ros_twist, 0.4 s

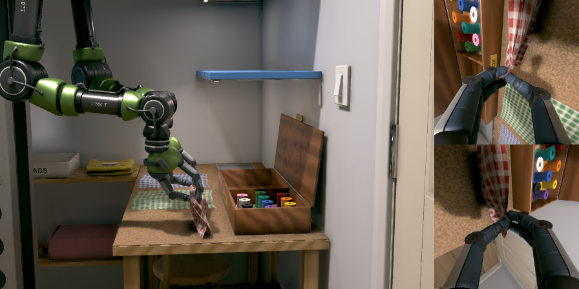R 422 -271 94, 62 1 -78, 78 1 62, 0, tips 0 -2 145, 12 8 147, -12 10 147. L 423 -81 95, 62 1 -78, -78 0 -62, 0, tips 0 6 145, 12 -7 147, -12 -6 147. Base. Camera 383 -1587 410, 7 99 -14, 100 -8 -1

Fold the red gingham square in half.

right_twist: {linear: {x: -0.058, y: -0.004, z: -0.058}, angular: {x: -0.01, y: 0.10, z: 0.00}}
right_gripper: {position: 0.000}
right_thumb: {thumb_x: 0.000, thumb_y: 0.000, thumb_z: 0.000}
right_index: {index_x: 0.000, index_y: 0.000, index_z: 0.000}
right_middle: {middle_x: 0.000, middle_y: 0.000, middle_z: 0.000}
left_twist: {linear: {x: -0.060, y: 0.002, z: -0.057}, angular: {x: 0.00, y: 0.11, z: 0.00}}
left_gripper: {position: 0.000}
left_thumb: {thumb_x: 0.000, thumb_y: 0.000, thumb_z: 0.000}
left_index: {index_x: 0.000, index_y: 0.000, index_z: 0.000}
left_middle: {middle_x: 0.000, middle_y: 0.000, middle_z: 0.000}
cmd_vel: {linear: {x: 0.000, y: 0.000}, angular: {z: 0.000}}
